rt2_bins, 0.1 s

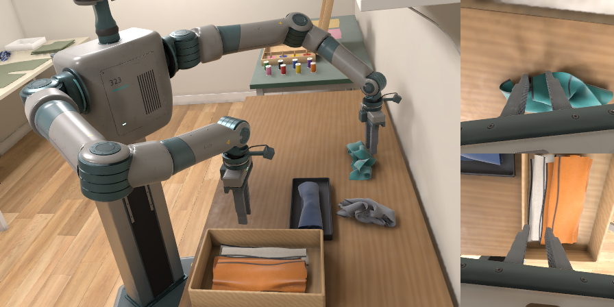R 507 22 153, 0 0 -100, 50 -87 0, 32. L 511 699 31, 0 0 -100, 76 -64 0, 35. Base. Camera 1211 -605 895, -66 57 -50, 70 70 -13

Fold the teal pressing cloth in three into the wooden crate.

0 128 128 128 128 128 128 192 128 128 124 128 128 128 186 128 128 128
